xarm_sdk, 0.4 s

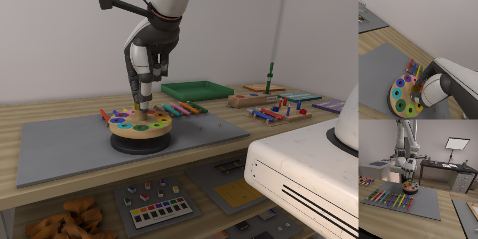R 460 247 113, 2 -1 -100, 99 -10 2, 11, tips 23 43 177, 22 88 179, 9 63 99, -14 59 89, -30 58 80. Base. Camera -51 464 273, 79 -50 -35, -52 -85 4
arm.set_servo_cartesian([459.9, 247.0, 113.1, 178.9, 0.5, 84.1])
arm.set_gripper_position(69)
arm.move_thumb(22.8, 42.9, 177.1)
arm.move_index(22.0, 87.7, 179.3)
arm.move_middle(9.5, 63.0, 98.8)
arm.move_ring(-13.7, 58.8, 88.5)
arm.move_little(-30.3, 57.8, 79.9)
base.move(0.0, 0.0, 0.0)

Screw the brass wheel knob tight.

arm.set_servo_cartesian([460.0, 248.1, 113.7, 178.9, 0.3, 84.1])
arm.set_gripper_position(99)
arm.move_thumb(12.5, 40.6, 176.3)
arm.move_index(32.6, 90.4, 179.2)
arm.move_middle(9.5, 62.9, 98.8)
arm.move_ring(-13.8, 58.7, 87.8)
arm.move_little(-29.9, 57.8, 79.9)
